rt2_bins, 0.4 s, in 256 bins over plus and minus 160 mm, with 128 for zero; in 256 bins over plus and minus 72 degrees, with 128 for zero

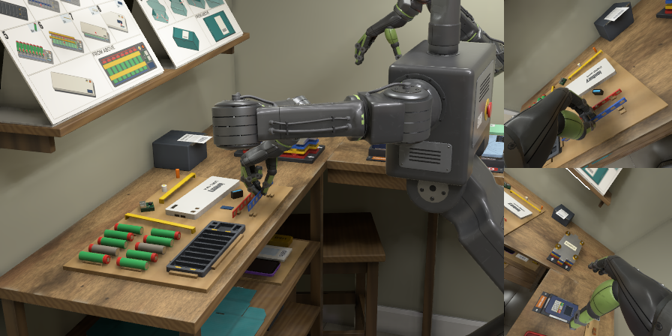R 267 -381 267, 0 0 -100, 100 0 0, 96, tips 15 -12 123, 21 106 124, 4 106 125, -13 107 122, -28 104 102. L 407 94 54, 0 0 -100, -100 -9 0, 0, tips 15 -40 124, 24 -53 125, 6 -53 125, -9 -40 58, -21 -39 53. Base. Camera -308 1585 721, 41 -84 -35, -90 -43 -3

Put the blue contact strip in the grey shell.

0 128 128 128 128 128 128 0 128 128 128 128 128 128 128 128 128 128 128 128 128 128 128 121 199 149 137 127 130 255 128 128 128 128 128 128 128 128 128 128 126 127 127 126 127 128 128 128
